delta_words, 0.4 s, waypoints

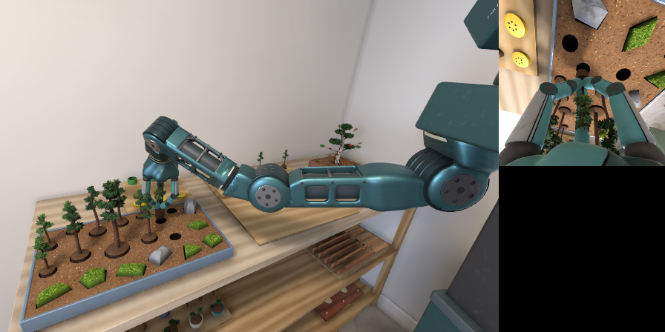R -218 381 596, -8 100 4, 32 7 -94, 0, tips 0 -7 152, 8 5 152, -7 4 152. Base. Camera 477, 4 37 93, 99 -10 0

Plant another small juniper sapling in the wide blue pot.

R right 3 down 13 away 3t500508496i488493492m509495495 B500500500
